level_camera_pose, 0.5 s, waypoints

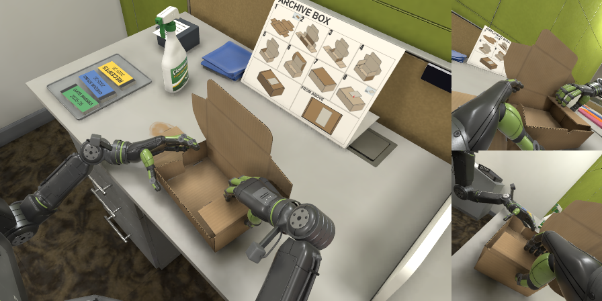R 37 698 426, -22 93 28, -56 -36 74, 53, tips 15 14 124, 21 81 126, 4 82 125, -13 81 122, -27 82 109. L -114 715 556, 76 27 -59, -65 32 -69, 96, tips 15 24 117, 21 -118 117, 6 -120 117, -6 -119 115, -28 -111 98. Base. Camera 781, 1 76 65, 100 -1 0
R509675356478593528444464574053t500500500i500500500m500500500r500500500l500500500 L471679389576527441435532431096t500500500i500500500m500500500r500500500l500500500 B500500500

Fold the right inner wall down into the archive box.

R510683356495600505440493580004t502534492i500479497m500487498r500491500l500491500 L472681389575527439434527430096m498501501r493505503 B500500499
